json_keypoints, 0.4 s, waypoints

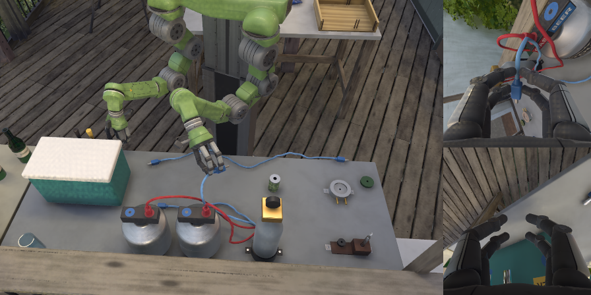R 429 -307 879, 21 -6 -98, 19 98 -2, 30, tips 18 -23 147, 18 22 147, -18 22 147, -18 -22 147. L 536 233 1120, 48 68 -55, -21 -53 -82, 3, tips 18 10 144, 18 -9 144, -18 -16 145, -18 14 145. Base. Camera 1093 540 2033, -56 -28 -78, -44 90 -1
{"right": {"points": [403.7, -299.8, 996.4, 423.7, -331.7, 879.8, 433.3, -282.8, 878.8], "thumb": [18.4, -23.4, 146.7], "index": [18.4, 22.5, 146.6], "middle": [-18.4, 22.5, 146.6], "ring": [-18.4, -22.4, 146.6]}, "left": {"points": [478.1, 151.8, 1187.0, 533.7, 227.1, 1111.0, 538.5, 239.1, 1129.9], "thumb": [18.4, 10.0, 144.0], "index": [18.4, -8.9, 143.8], "middle": [-18.4, -15.6, 145.3], "ring": [-18.4, 14.2, 145.0]}, "base": [0.0, 0.0, 0.000]}

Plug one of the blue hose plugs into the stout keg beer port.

{"right": {"points": [403.9, -299.4, 996.4, 423.9, -331.6, 879.8, 433.6, -282.5, 878.7], "index": [18.4, 23.1, 147.1], "middle": [-18.4, 23.1, 147.1], "ring": [-18.4, -23.1, 147.1]}, "left": {"points": [488.6, 110.6, 1164.6, 581.1, 161.2, 1106.3, 579.0, 176.1, 1119.4], "thumb": [18.4, -14.8, 128.6], "index": [18.4, 26.3, 119.3], "middle": [-18.4, 26.9, 117.8], "ring": [-18.4, -26.2, 118.6]}, "base": [-0.1, 0.1, 0.000]}
